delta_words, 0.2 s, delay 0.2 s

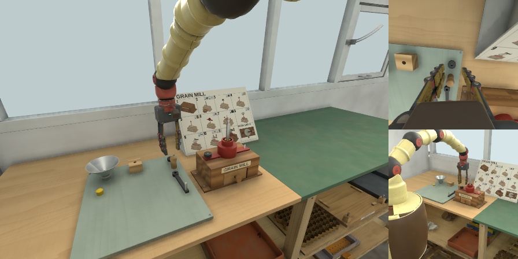R -105 357 674, 1 100 -1, 86 0 50, 48. Base. Camera 428, -1 38 92, 100 2 0

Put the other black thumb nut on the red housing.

R left 6 down 18 away 4 ccw 5
